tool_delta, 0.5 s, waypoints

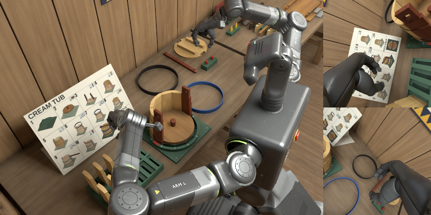R 152 844 1127, 0 100 0, -92 0 38, 40, tips 15 20 124, 24 74 126, 6 74 125, -10 40 66, -22 39 59. L -202 935 720, -42 91 -3, 13 3 -99, 28, tips 15 -26 124, 23 -68 125, 7 -68 125, -10 -40 66, -21 -39 60. Base. Camera 1146, -3 74 67, 100 4 0

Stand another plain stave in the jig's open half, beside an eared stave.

R500500500t500499500r500500500l501500500 L470554513527503560501t500500500i500500500r500500500l501500500 B500500500
